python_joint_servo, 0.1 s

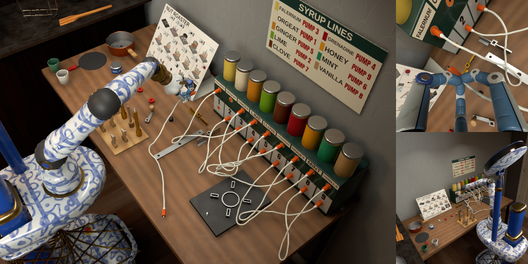R joints 44 41 70 102 101 -51 56, 651 -1 171, 57 -15 -81, -82 -7 -57, 1, tips 0 -8 129, 8 1 134, -9 1 134. Torso joints 513. Base. Camera -15 -992 1324, 38 53 -76, 81 -59 0
arm.servo_j([0.770, 0.711, 1.215, 1.772, 1.770, -0.886, 0.984])
arm.gripper.move(0.001)
arm.move_thumb(0.000, -0.008, 0.129)
arm.move_index(0.008, 0.001, 0.134)
arm.move_middle(-0.009, 0.001, 0.134)
torso.move(0.513)
base.move(0.000, 0.000, 0.000)

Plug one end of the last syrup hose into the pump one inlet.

arm.servo_j([0.666, 0.763, 1.122, 1.761, 1.659, -0.879, 1.034])
arm.gripper.move(0.007)
arm.move_thumb(0.000, 0.001, 0.123)
arm.move_index(-0.016, -0.009, 0.113)
arm.move_middle(0.014, -0.008, 0.113)
